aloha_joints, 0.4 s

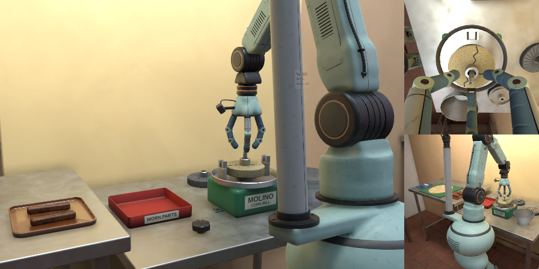R joints -2 6 124 -1 42 31, 358 12 990, 0 -1 -100, 88 -48 0, 49, tips 0 -33 147, 28 16 147, -28 17 147. Torso joints 275. Base. Camera -623 664 1232, 87 -45 -18, -46 -89 1
[-0.038, 0.104, 2.171, -0.017, 0.731, 0.547, 0.35, 0.000, -0.033, 0.147, 0.028, 0.016, 0.147, -0.028, 0.017, 0.147, 0.275, 0.000, 0.000, 0.000]

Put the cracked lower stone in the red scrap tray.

[-0.036, 0.195, 2.210, -0.013, 0.601, 0.542, 0.10, 0.000, -0.017, 0.147, 0.014, 0.008, 0.147, -0.014, 0.009, 0.147, 0.275, 0.000, 0.000, 0.000]
